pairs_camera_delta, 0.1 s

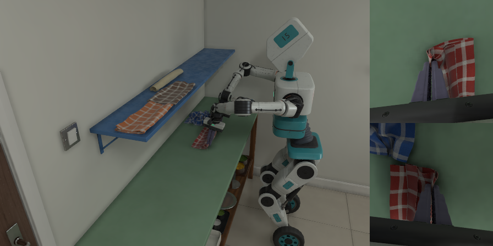R 227 37 2095, -17 85 50, 92 32 -23, 4. L 156 129 1915, -17 84 51, -92 -32 24, 4. Base. Camera 999, -4 -90 -44

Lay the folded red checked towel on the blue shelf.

R: position x=-2 y=-26 z=-12 rotation rx=+2.1 ry=-1.9 rz=+3.7 grip=-4 | L: position x=-5 y=-26 z=-12 rotation rx=+1.4 ry=-2.0 rz=+3.9 grip=-4 | base forward=+0 left=+0 turn_left=+0.0
